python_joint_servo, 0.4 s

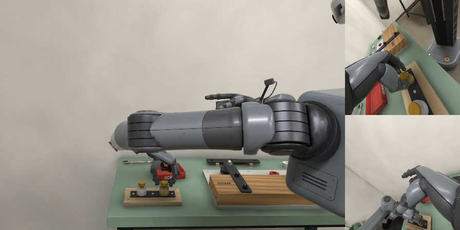R joints 23 27 -48 138 -14 -62 129, 483 67 356, 37 91 -16, 93 -37 0, 71, tips 17 -13 122, 29 105 124, 6 44 75, -13 40 67. L joints 63 59 -80 64 -49 76 69, 555 207 71, 2 -1 -100, 43 90 0, 31, tips 16 -24 124, 26 -71 125, 6 -71 124, -13 -40 65. Torso joints 700. Base. Camera -294 729 571, 82 -52 -25, -53 -85 5
right.servo_j([0.408, 0.475, -0.835, 2.411, -0.238, -1.077, 2.257])
right.gripper.move(0.071)
right.move_thumb(0.017, -0.013, 0.122)
right.move_index(0.029, 0.105, 0.124)
right.move_middle(0.006, 0.044, 0.075)
right.move_ring(-0.013, 0.040, 0.067)
left.servo_j([1.105, 1.027, -1.404, 1.120, -0.858, 1.334, 1.203])
left.gripper.move(0.031)
left.move_thumb(0.016, -0.024, 0.124)
left.move_index(0.026, -0.071, 0.125)
left.move_middle(0.006, -0.071, 0.124)
left.move_ring(-0.013, -0.040, 0.065)
torso.move(0.700)
base.move(0.000, 0.000, 0.000)

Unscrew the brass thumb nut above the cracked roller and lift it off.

right.servo_j([0.407, 0.476, -0.835, 2.412, -0.238, -1.076, 2.257])
right.move_index(0.029, 0.105, 0.123)
right.move_middle(0.006, 0.043, 0.075)
left.servo_j([1.274, 0.753, -1.538, 0.816, -1.083, 1.767, 0.503])
left.gripper.move(0.030)
left.move_thumb(0.016, -0.024, 0.123)
left.move_index(0.026, -0.070, 0.124)
left.move_middle(0.006, -0.070, 0.124)
left.move_ring(-0.013, -0.040, 0.066)
